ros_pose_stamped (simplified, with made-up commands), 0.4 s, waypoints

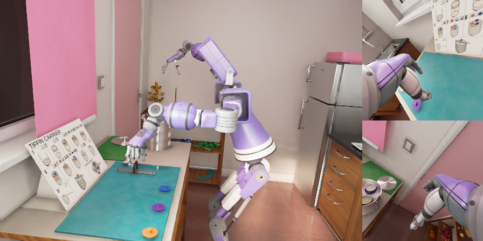R 464 -370 480, 0 0 -100, 100 0 0, 96, tips 15 -12 123, 21 106 124, 4 106 125, -13 107 122. L 466 551 173, -1 0 -100, -54 -84 1, 39, tips 15 -10 124, 15 -84 125, 6 -44 74, -10 -40 66. Base. Camera 197 1581 623, 9 -97 -24, -99 -10 6
right_pose: {position: {x: 0.4639, y: -0.3699, z: 0.4797}, orientation: {x: 0.707, y: 0.707, z: 0.001, w: 0.001}}
right_gripper: {position: 0.0960}
right_thumb: {thumb_x: 0.0149, thumb_y: -0.0120, thumb_z: 0.1231}
right_index: {index_x: 0.0211, index_y: 0.1056, index_z: 0.1242}
right_middle: {middle_x: 0.0039, middle_y: 0.1063, middle_z: 0.1253}
right_ring: {ring_x: -0.0125, ring_y: 0.1067, ring_z: 0.1216}
left_pose: {position: {x: 0.4660, y: 0.5508, z: 0.1727}, orientation: {x: 0.959, y: -0.284, z: -0.005, w: 0.004}}
left_gripper: {position: 0.0390}
left_thumb: {thumb_x: 0.0150, thumb_y: -0.0098, thumb_z: 0.1244}
left_index: {index_x: 0.0149, index_y: -0.0839, index_z: 0.1252}
left_middle: {middle_x: 0.0063, middle_y: -0.0436, middle_z: 0.0739}
left_ring: {ring_x: -0.0099, ring_y: -0.0399, ring_z: 0.0659}
base: {forward: 0.0000, left: 0.0000, turn_left: 0.000}

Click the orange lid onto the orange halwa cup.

right_pose: {position: {x: 0.4637, y: -0.3700, z: 0.4800}, orientation: {x: 0.707, y: 0.707, z: 0.001, w: 0.001}}
left_pose: {position: {x: 0.4143, y: 0.6827, z: 0.1295}, orientation: {x: 0.981, y: -0.196, z: -0.002, w: 0.000}}
left_gripper: {position: 0.0388}
left_thumb: {thumb_x: 0.0150, thumb_y: -0.0100, thumb_z: 0.1244}
left_index: {index_x: 0.0149, index_y: -0.0837, index_z: 0.1252}
left_middle: {middle_x: 0.0063, middle_y: -0.0438, middle_z: 0.0736}
left_ring: {ring_x: -0.0102, ring_y: -0.0400, ring_z: 0.0655}
base: {forward: 0.0001, left: 0.0000, turn_left: 0.000}
